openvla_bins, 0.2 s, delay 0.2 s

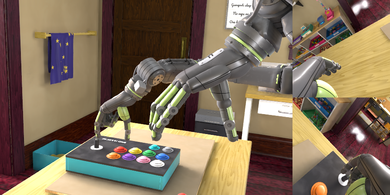R -102 112 996, -6 97 22, -99 -7 8, 49, tips 15 2 125, 15 88 126, 6 43 74, -10 40 66, -21 39 60. L 77 54 527, -5 97 23, 100 6 -6, 96, tips 15 12 123, 21 -106 124, 4 -106 125, -13 -107 122, -28 -104 102. Base. Camera 461, 5 -97 -23

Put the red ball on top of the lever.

156 140 106 129 108 122 85 128 131 128 128 127 128 128 128 128 128 128 128 128 128 128 128 128 128 128 128 128 255 128 128 128 128 128 128 128 128 128 128 128 128 128 128 128 128 128 128
